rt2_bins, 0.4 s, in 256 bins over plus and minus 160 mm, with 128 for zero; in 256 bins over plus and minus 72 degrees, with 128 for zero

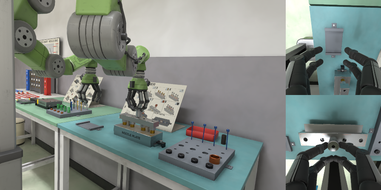R 477 23 126, 0 0 -100, 4 -100 0, 21, tips 18 -18 146, 18 19 146, -18 5 142, -18 -5 141. L 433 335 128, 0 0 -100, 100 0 0, 54, tips 18 35 147, 18 -35 147, -18 -35 147, -18 35 146. Base. Camera -198 -546 299, 78 62 -12, 63 -78 6

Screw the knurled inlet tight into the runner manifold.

0 133 138 128 128 128 39 242 128 128 128 128 128 128 128 128 128 128 128 128 128 128 128 128 128 128 144 128 128 128 128 128 128 128 128 128 128 128 128 128 128 128
